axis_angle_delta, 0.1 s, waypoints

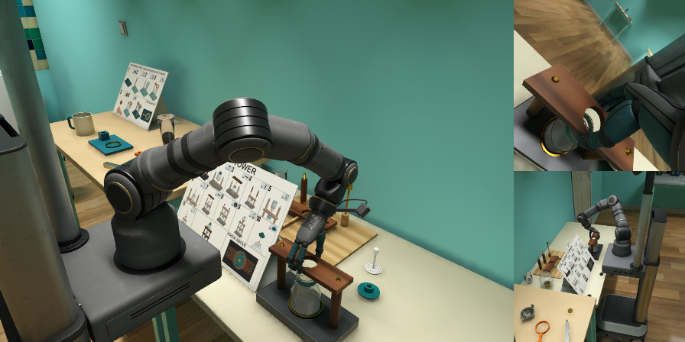R 324 -217 164, -1 -1 -100, -100 1 1, 52, tips 13 5 105, 17 70 105, 3 70 105. Base. Camera -191 -627 708, 60 67 -44, 74 -67 -1

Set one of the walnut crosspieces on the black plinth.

position: 0.0 0.0 -0.7; rotation: 0.12 0.04 -0.99 0.1; gripper: 3.8; thumb: 0.2 2.7 -0.4; index: -0.1 -1.9 -0.3; middle: 0.0 -1.0 -0.2
base: 0.0 0.0 0.0
